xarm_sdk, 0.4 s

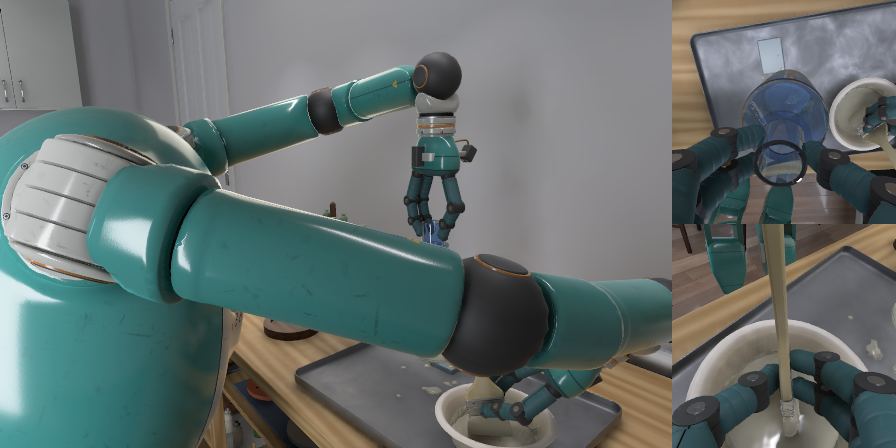R 472 -140 78, -65 40 -65, 35 91 21, 1, tips 0 -8 146, 12 10 146, -12 11 146. L 470 43 279, 0 0 -100, 27 -96 0, 26, tips 0 21 145, 12 -21 146, -12 -22 147. Base. Camera 160 -648 447, 21 96 -21, 98 -22 -3
right.set_servo_cartesian([472.3, -140.1, 77.7, 162.2, -46.8, 172.2])
right.set_gripper_position(9)
right.move_thumb(0.0, -7.9, 145.5)
right.move_index(11.5, 10.4, 145.9)
right.move_middle(-11.5, 10.5, 146.3)
left.set_servo_cartesian([470.0, 43.0, 279.4, -179.8, 0.1, 15.4])
left.set_gripper_position(174)
left.move_thumb(0.0, 21.4, 145.5)
left.move_index(11.5, -21.2, 145.9)
left.move_middle(-11.5, -21.8, 146.6)
base.move(0.0, 0.0, 0.0)

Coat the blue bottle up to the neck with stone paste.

right.set_servo_cartesian([472.3, -139.7, 70.3, 162.2, -46.8, 172.2])
right.set_gripper_position(0)
right.move_thumb(0.0, 20.9, 128.4)
right.move_index(11.5, -15.3, 131.2)
right.move_middle(-11.5, -11.0, 136.0)
left.set_servo_cartesian([469.7, 42.9, 280.7, -180.3, 0.0, -35.1])
left.set_gripper_position(75)
left.move_thumb(0.0, -9.0, 130.9)
left.move_index(11.5, 2.7, 135.4)
left.move_middle(-11.5, 2.6, 136.6)
base.move(-0.1, 0.2, 0.0)
